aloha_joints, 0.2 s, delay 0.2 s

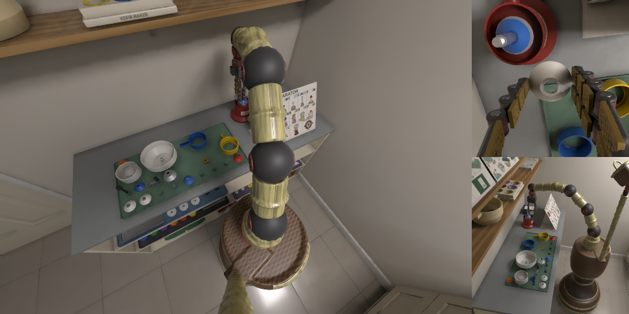R joints 34 29 16 62 0 73 -106, 618 -394 234, -1 1 -100, -95 31 1, 56. Torso joints 143. Base. Camera 30 142 821, 40 -35 -85, -66 -75 0
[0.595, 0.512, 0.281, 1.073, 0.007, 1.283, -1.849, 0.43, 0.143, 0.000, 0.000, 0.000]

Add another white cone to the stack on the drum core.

[0.639, 0.764, 0.158, 0.789, 0.006, 1.426, -1.949, 0.39, 0.143, 0.000, 0.000, 0.000]
